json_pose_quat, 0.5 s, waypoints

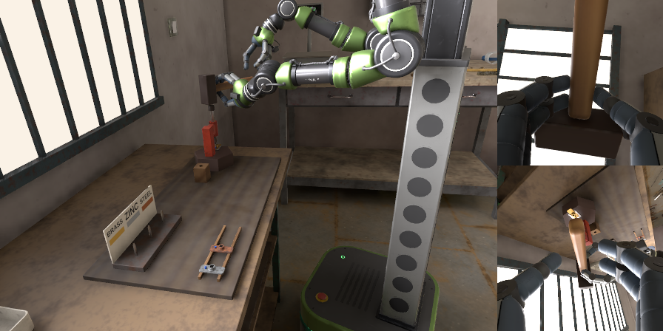R 493 4 1115, 7 63 -77, -97 21 8, 40, tips 0 -29 146, 12 28 147, -12 28 147. L 522 175 1070, 96 -26 8, 9 2 -100, 20, tips 0 20 145, 12 -17 145, -12 -16 145. Base. Camera -171 1097 1300, 50 -76 -42, -85 -52 -6
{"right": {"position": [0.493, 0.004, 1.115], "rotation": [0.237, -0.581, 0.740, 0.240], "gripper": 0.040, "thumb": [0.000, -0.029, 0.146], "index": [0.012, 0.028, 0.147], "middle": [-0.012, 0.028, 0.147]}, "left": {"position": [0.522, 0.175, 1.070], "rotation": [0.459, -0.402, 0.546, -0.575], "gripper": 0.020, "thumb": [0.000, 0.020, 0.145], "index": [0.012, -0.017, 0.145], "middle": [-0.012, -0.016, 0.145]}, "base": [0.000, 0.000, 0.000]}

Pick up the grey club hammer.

{"right": {"position": [0.494, 0.013, 1.098], "index": [0.012, 0.027, 0.147]}, "left": {"position": [0.523, 0.175, 1.067], "rotation": [0.462, -0.397, 0.542, -0.578], "gripper": 0.005, "thumb": [0.000, -0.012, 0.128], "index": [0.012, 0.003, 0.137], "middle": [-0.012, 0.006, 0.136]}}
